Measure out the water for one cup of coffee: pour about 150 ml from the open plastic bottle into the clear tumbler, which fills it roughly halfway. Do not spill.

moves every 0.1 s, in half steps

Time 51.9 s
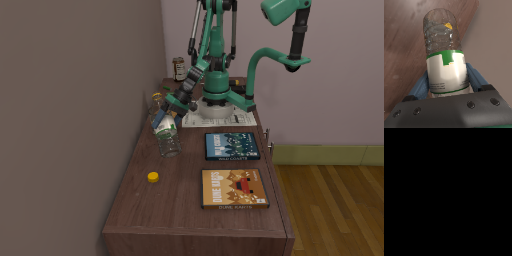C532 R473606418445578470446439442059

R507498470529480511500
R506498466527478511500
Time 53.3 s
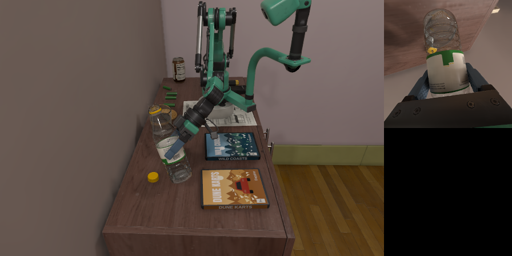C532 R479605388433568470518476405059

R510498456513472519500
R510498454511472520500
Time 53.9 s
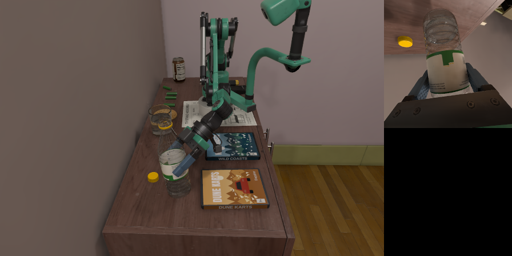C532 R482605374430557456550494413059

R507528476503484514500
R503522488502492506497
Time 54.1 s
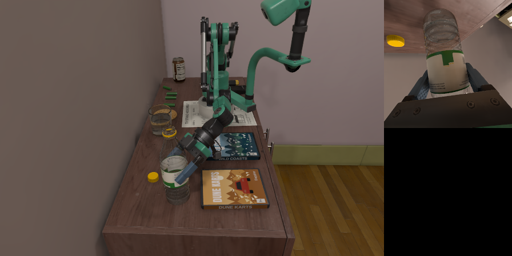C532 R483608371430553453555498417059

R502512496502498500497
R500504500500500500500
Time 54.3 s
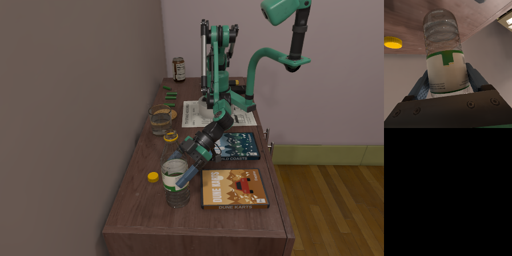C532 R483610370430553452556499417059

R500504500
hold
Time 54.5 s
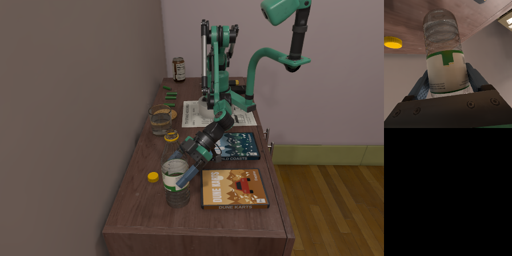C532 R483610370430553452556500417059

hold
hold
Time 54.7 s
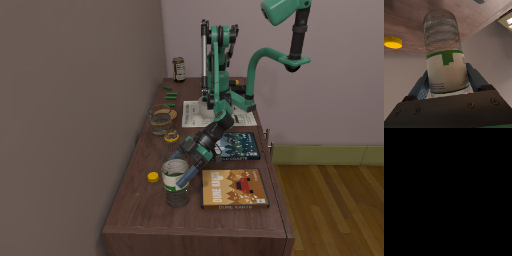C532 R483610370430553452556500417059

hold
R498504500500502498517
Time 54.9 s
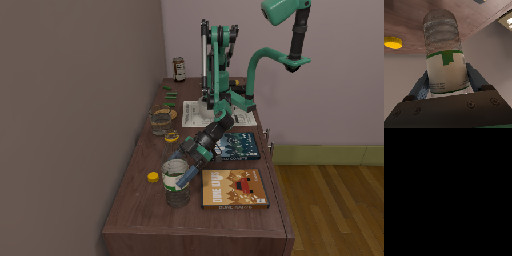C532 R483610370430553452556500417059

hold
hold
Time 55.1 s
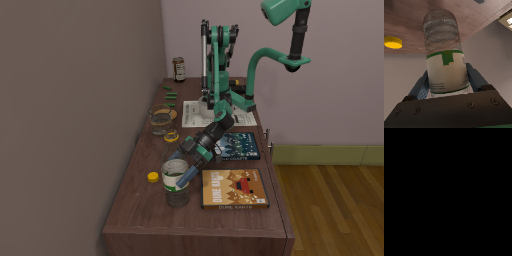C532 R483610370430553452556500417059

R500504500500500498500
hold
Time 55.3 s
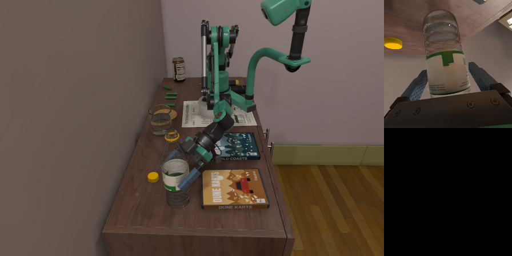C532 R483610370430553452556499417076

hold
R502498502
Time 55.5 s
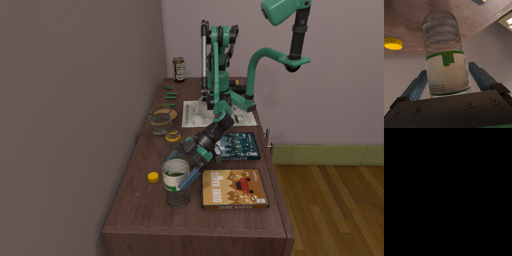C532 R483610370430553452556499417076

R508492508
R519484515
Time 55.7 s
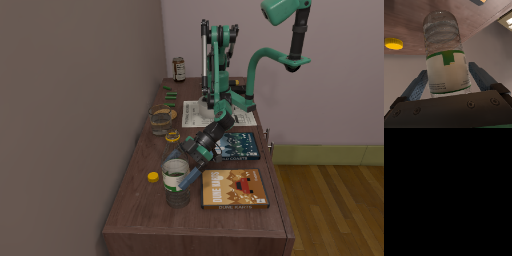C532 R484609371430553452556499417076

R533474523
R543466530
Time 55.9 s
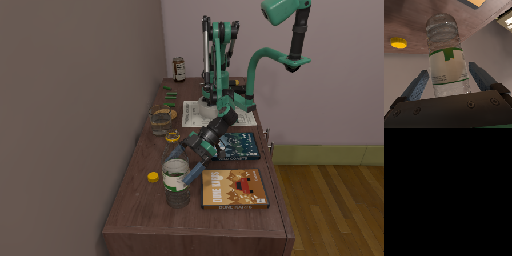C532 R487607373430553452556499417076

R549464532
R545466530
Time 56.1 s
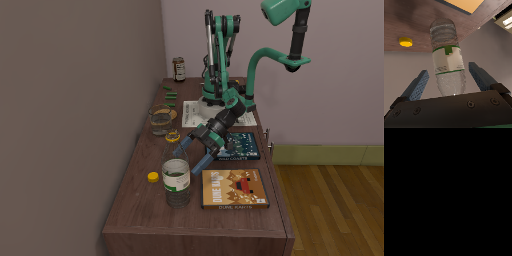C532 R492603377430553452556499417076

R531476521
R519484513
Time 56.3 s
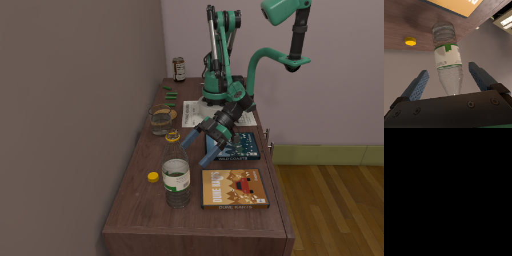C532 R496600379430553452556499417076

R506494506
hold
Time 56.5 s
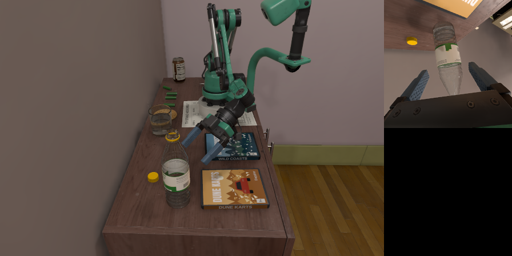C532 R497599380430553452556499417076

hold
R500500500
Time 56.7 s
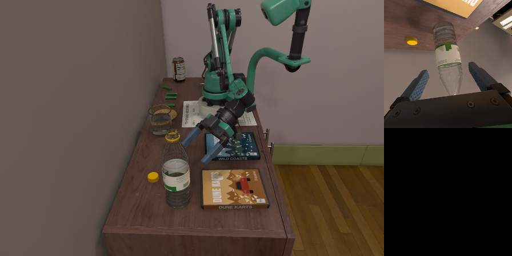C532 R497599380430553452556499417076

hold
hold
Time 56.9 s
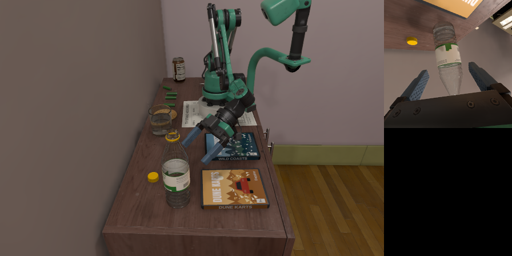C532 R497599380430553452556499417076

hold
hold
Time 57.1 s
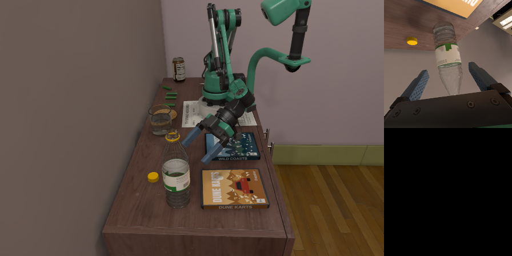C532 R497599380430553452556499417076

hold
hold
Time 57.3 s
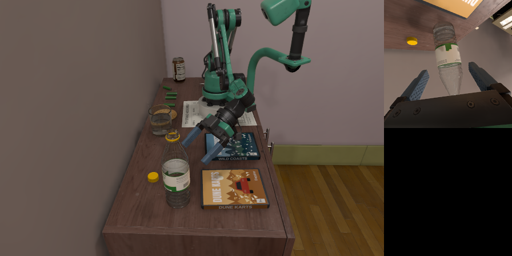C532 R497599380430553452556499417076

hold
hold
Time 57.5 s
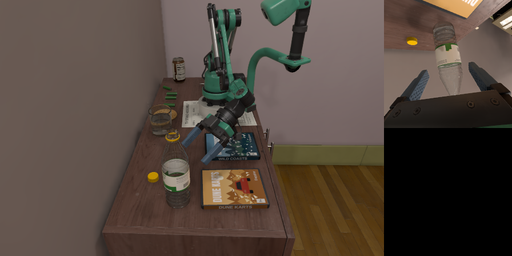C532 R497599380430553452556499417076

hold
hold
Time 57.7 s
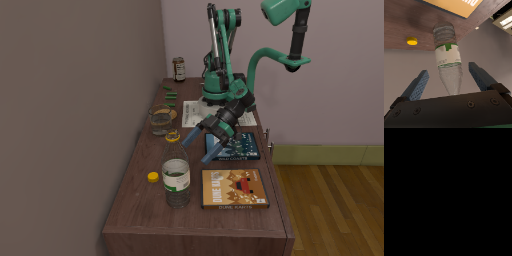C532 R497599380430553452556499417076

hold
hold
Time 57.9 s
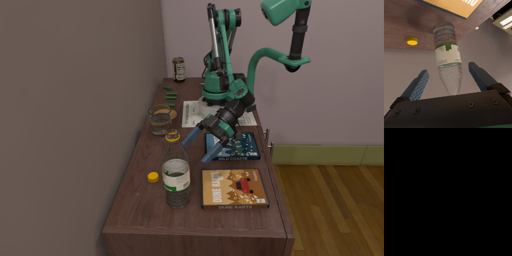C532 R497599380430553452556499417076

done
